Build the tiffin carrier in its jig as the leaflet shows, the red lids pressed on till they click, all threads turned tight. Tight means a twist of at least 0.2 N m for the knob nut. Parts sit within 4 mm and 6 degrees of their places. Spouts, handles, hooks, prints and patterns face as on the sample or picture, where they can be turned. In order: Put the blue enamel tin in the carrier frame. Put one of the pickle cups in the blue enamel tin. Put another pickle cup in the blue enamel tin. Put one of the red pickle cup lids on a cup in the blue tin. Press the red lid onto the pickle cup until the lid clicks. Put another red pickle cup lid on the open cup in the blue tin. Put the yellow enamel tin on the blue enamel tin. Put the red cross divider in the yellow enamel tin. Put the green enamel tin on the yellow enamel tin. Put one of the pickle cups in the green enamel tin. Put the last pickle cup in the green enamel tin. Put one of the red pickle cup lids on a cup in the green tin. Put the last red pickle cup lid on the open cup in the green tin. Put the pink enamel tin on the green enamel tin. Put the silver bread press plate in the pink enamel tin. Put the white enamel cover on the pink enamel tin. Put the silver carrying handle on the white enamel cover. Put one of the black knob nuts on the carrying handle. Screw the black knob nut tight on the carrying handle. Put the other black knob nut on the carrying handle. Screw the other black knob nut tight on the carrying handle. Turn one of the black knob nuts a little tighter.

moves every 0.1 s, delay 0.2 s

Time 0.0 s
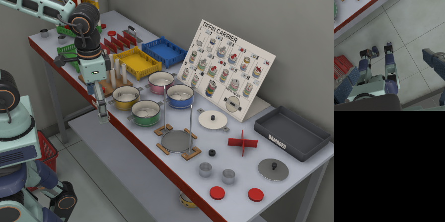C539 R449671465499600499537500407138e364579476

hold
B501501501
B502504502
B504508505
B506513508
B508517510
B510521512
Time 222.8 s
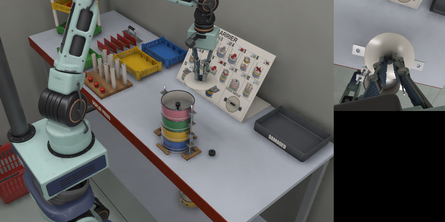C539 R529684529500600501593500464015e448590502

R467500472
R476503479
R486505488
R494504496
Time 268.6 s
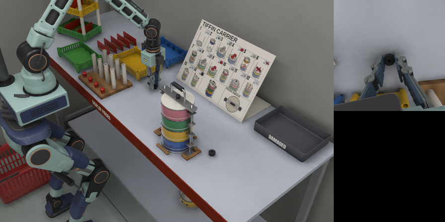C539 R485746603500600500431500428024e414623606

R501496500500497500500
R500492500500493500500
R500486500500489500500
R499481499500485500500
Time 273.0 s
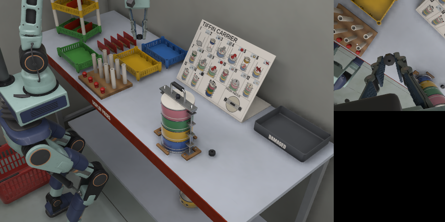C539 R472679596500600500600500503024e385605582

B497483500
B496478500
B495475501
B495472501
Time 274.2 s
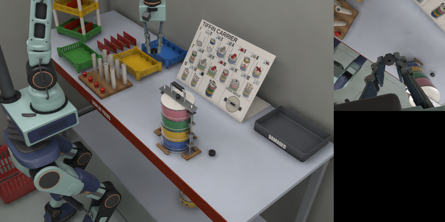C539 R489679566500600500600500503024e401605553

B494468500
B495471500
B496474500
B496478501
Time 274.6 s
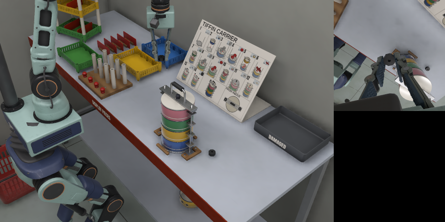C539 R496679553500600500600500503024e408605540

B497483501
B498488500
B499492500
hold
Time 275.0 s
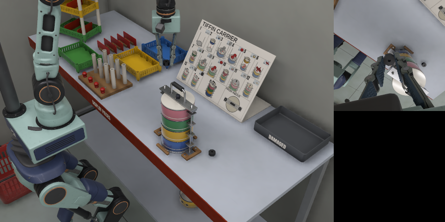C539 R500679545500600500600500503024e413605531

hold
hold
hold
hold
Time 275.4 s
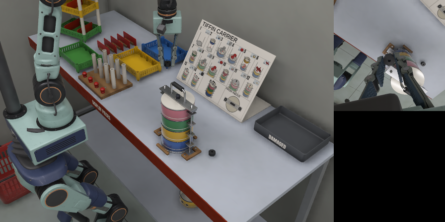C539 R501679544500600500600500503024e414605529

R499501493
R498503484
R497504473
R496506466
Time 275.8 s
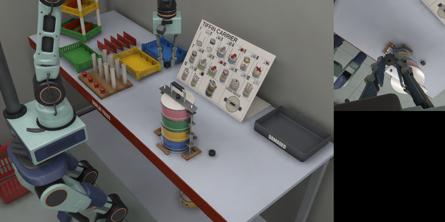C539 R500680542500600500600500503024e413605529

R496510468
R497514475
R499515486
R499514494
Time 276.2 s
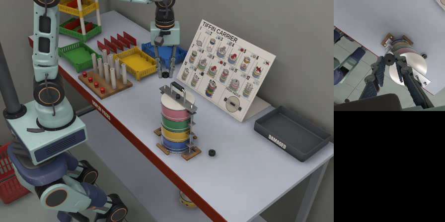C539 R499684528500600500600500503024e411604526

R500509499
R500503500
hold
hold
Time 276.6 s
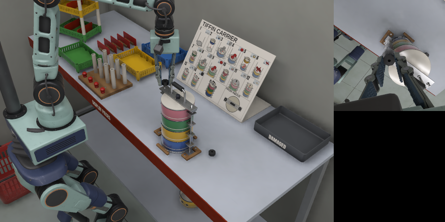C539 R498688526500600500600500503024e411604526

R500501500
R500503500
R500505500
R500505500
R500506500
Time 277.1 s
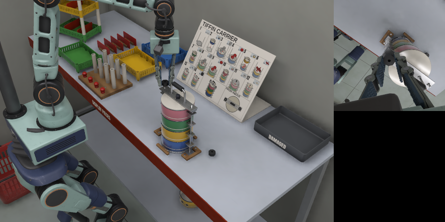C539 R498689526500600500600500503024e411604526

R500500500
hold
hold
hold
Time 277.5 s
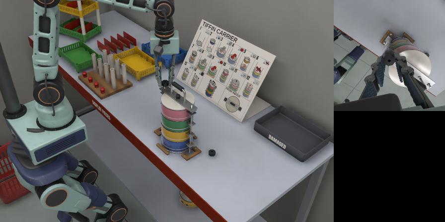C539 R498689526500600500600500503024e411604526

hold
hold
R500501501
R500502501
R500504500
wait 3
R500504501
R501503500
hold
R500504499
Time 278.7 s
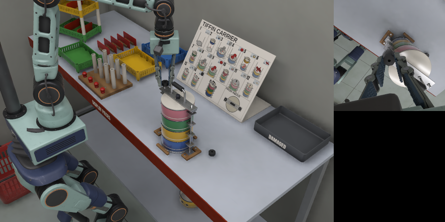C539 R498689526500600500600500503024e411604526

R499504499
R499503500
hold
R499504501
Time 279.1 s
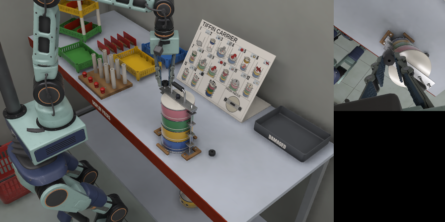C539 R498689526500600500600500503024e411604526

hold
R500504502
hold
R501503502
hold
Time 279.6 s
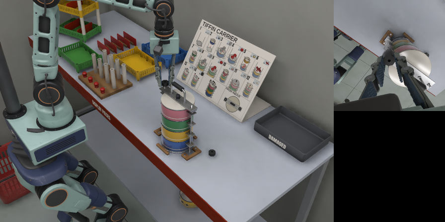C539 R498689526500600500600500503024e411604526

R502504501
R502503499
R501503500
hold
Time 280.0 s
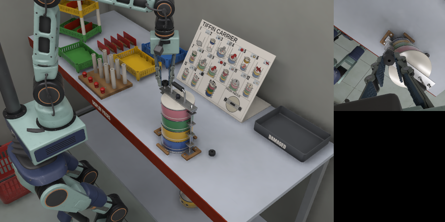C539 R498689527500600500600500503024e412604526

R501504501
hold
R500504501
R500501500
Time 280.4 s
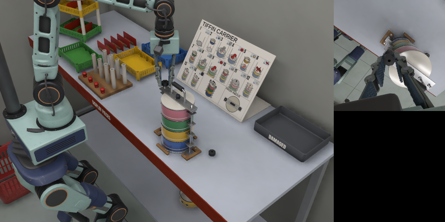C539 R498689527500600500600500503024e411604526

R500501500
R501502500
R500503500
R500504500
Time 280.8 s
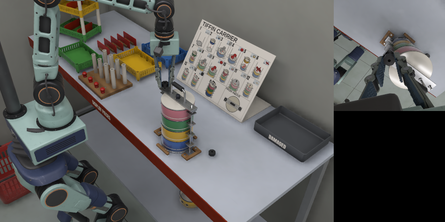C539 R498690527500600500600500503024e411604526

R500504500500500500500
hold
R500505500500500501500
hold
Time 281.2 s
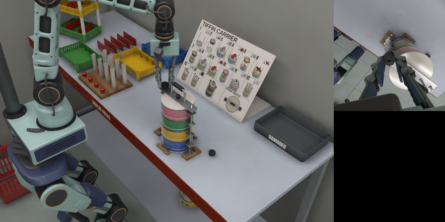C539 R498691527500600500600500503024e412604527

R500504500
hold
hold
R501500500500500500500
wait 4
R500500500500504500500
R500500500500523500500
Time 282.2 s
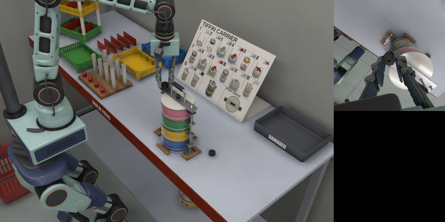C539 R498691527499600500600501503024e412604527

R500500500500544500500
R499500500500554500500
R499500500500556500500
R499500501500555501500
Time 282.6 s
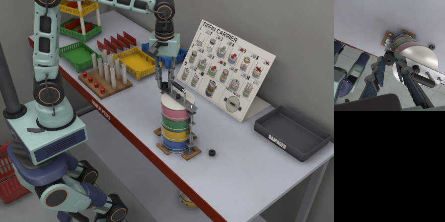C539 R498691527499600500596500470024e412604527

R499500501500555501500
R499500501500556501500
R499500501500556501500
R499500501500556501500
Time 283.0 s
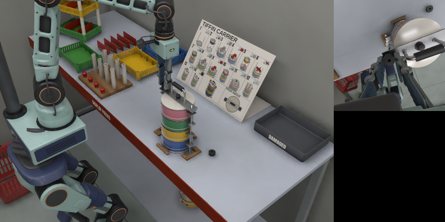C539 R498691527500600499543500410024e411604527

R500500502500556501500
R500500502500555501500
R500500502500556500500
R500500502500556500500
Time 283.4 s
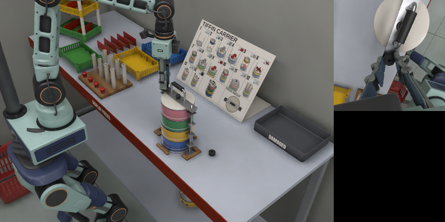C539 R498691527499600499453499412024e411604528

R500500502501556501500
R501500502501556501500
R501500502500556500500
R501500502500556500500
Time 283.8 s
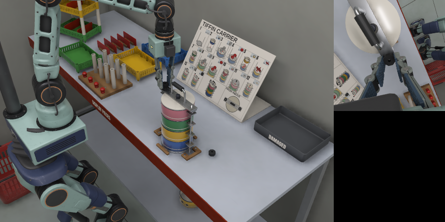C539 R498691528499600499406499466024e412604528

R501500501500556500500
R501500501500556500500
R501500501500556500500
R501500501500555501500
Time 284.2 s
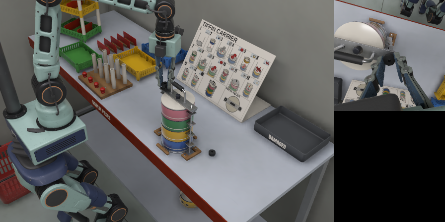C539 R498691528499600499412500547024e412604529

R501500500501552501500
R501500500501532500500
R501500501500512500500
hold
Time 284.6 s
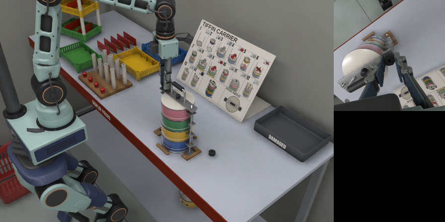C539 R499691528499600499473500596024e412604529

hold
R501500500501500500510
R501500500501500500507
hold
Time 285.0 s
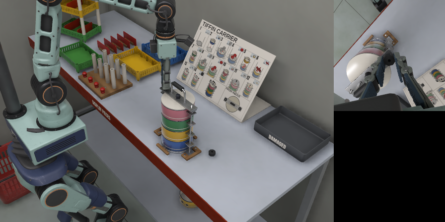C539 R499691528499600499484501599024e412605529

hold
R499500500500496500500
R499500500500478500500
R500500500500459500500
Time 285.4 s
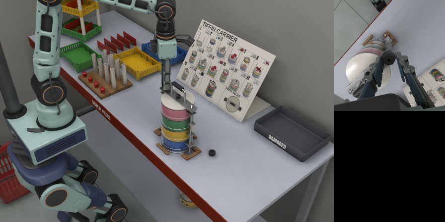C539 R499691528499600500484500599031e413605529

R500500500500449499500
R500500500500447499500
R499500499500448500500
R500500500500448500500
